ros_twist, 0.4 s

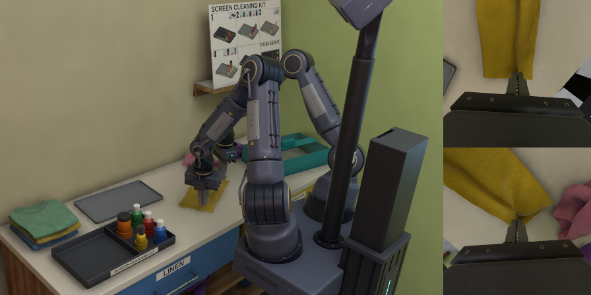R 486 -97 32, 0 0 -100, 95 -32 0, 2. L 399 85 32, 8 -15 -98, -89 -45 0, 2. Base. Camera -549 1070 854, 61 -68 -41, -72 -69 7

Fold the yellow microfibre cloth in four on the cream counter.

right_twist: {linear: {x: -0.009, y: -0.004, z: -0.019}, angular: {x: 0.00, y: 0.00, z: 0.05}}
right_gripper: {position: 0.000}
left_twist: {linear: {x: -0.020, y: -0.006, z: -0.016}, angular: {x: 0.00, y: 0.00, z: 0.05}}
left_gripper: {position: 0.000}
cmd_vel: {linear: {x: 0.000, y: 0.000}, angular: {z: 0.000}}
